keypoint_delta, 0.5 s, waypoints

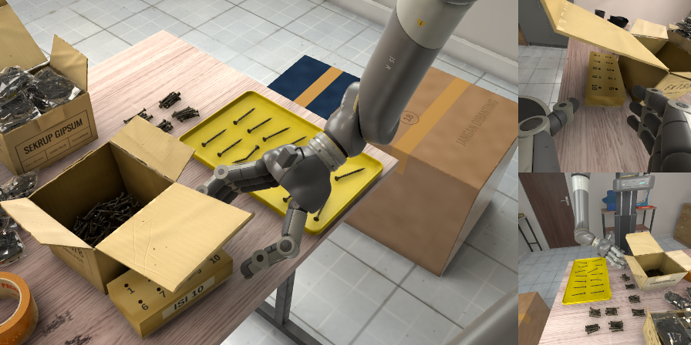R -15 694 540, -73 50 -47, -60 -14 79, 88, tips 0 -57 176, 30 54 178, 0 54 178, -30 54 178. Camera 1487, 3 72 70, 100 -4 0

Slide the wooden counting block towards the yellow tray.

R458510475510497489497497491t500499500i500500500m500500500r500500500
